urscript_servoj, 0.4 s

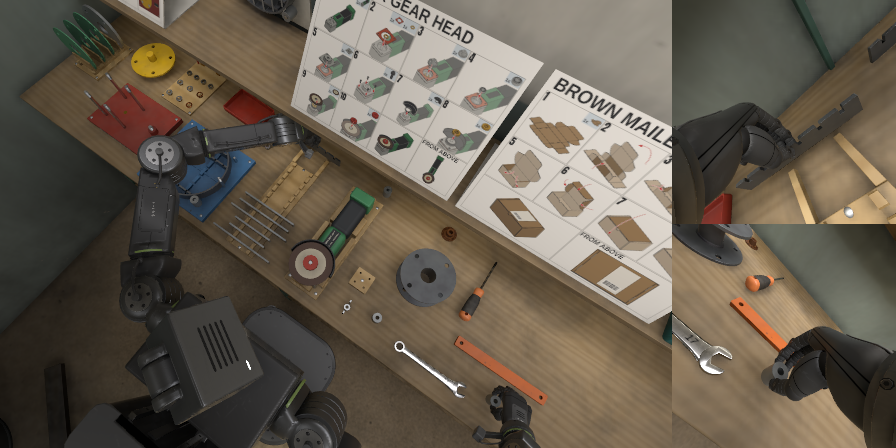R joints 119 121 -108 108 89 -65 -17, 331 -553 52, 0 0 -100, 100 8 0, 17, tips 13 23 104, 20 54 105, 5 52 105, -8 36 47, -18 35 42. L joints 99 42 -109 81 70 -48 48, 667 234 54, 4 1 -100, -100 4 -4, 0, tips 13 -34 104, 20 -45 105, 6 -45 105, -8 -35 48, -18 -34 44. Torso joints 613. Base. Camera 190 -158 1013, 29 18 -94, 57 -82 2
servoj([2.0799, 2.1128, -1.8921, 1.8920, 1.5483, -1.1420, -0.2983]) # right
rq_move(202) # right
set_thumb([0.013, 0.023, 0.104]) # right
set_index([0.020, 0.054, 0.105]) # right
set_middle([0.005, 0.052, 0.105]) # right
set_ring([-0.008, 0.036, 0.047]) # right
set_little([-0.018, 0.035, 0.042]) # right
servoj([1.7287, 0.7402, -1.9038, 1.4084, 1.2207, -0.8407, 0.8327]) # left
rq_move(255) # left
set_thumb([0.013, -0.034, 0.104]) # left
set_index([0.020, -0.045, 0.105]) # left
set_middle([0.006, -0.045, 0.105]) # left
set_ring([-0.008, -0.035, 0.048]) # left
set_little([-0.018, -0.034, 0.044]) # left
set_torso([0.613])
set_base([0.000, 0.000, 0.0000])

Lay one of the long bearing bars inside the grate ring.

servoj([2.0799, 2.1116, -1.8915, 1.8914, 1.5480, -1.1428, -0.2977]) # right
rq_move(248) # right
set_thumb([0.013, 0.043, 0.098]) # right
set_index([0.019, 0.043, 0.102]) # right
set_middle([0.005, 0.043, 0.101]) # right
servoj([1.8239, 1.1119, -1.9152, 1.7420, 1.2057, -0.8901, 0.7670]) # left
set_thumb([0.018, -0.070, 0.081]) # left
set_index([0.015, -0.024, 0.094]) # left
set_middle([0.004, -0.028, 0.094]) # left
set_ring([-0.009, -0.036, 0.047]) # left
set_little([-0.018, -0.035, 0.043]) # left
set_base([0.000, 0.000, -0.0001])
